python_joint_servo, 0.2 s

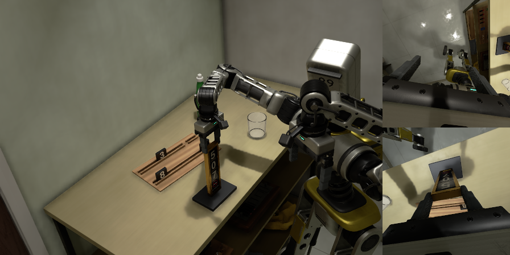R joints 119 59 -95 112 112 -103 -61, 377 -250 254, 0 -1 -100, 90 43 0, 63. L joints -13 145 52 81 145 -115 37, 327 236 480, 0 0 -100, 0 -100 0, 110. Torso joints 467. Base. Camera 833 849 1158, -27 -78 -57, -92 39 -9
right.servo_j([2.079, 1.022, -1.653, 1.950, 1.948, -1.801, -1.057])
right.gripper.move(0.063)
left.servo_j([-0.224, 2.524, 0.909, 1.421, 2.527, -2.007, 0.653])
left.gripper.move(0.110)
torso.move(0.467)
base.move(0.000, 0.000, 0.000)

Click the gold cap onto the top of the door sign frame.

right.servo_j([2.083, 1.016, -1.652, 1.954, 1.942, -1.804, -1.048])
right.gripper.move(0.082)
left.servo_j([-0.223, 2.520, 0.908, 1.427, 2.526, -2.004, 0.654])
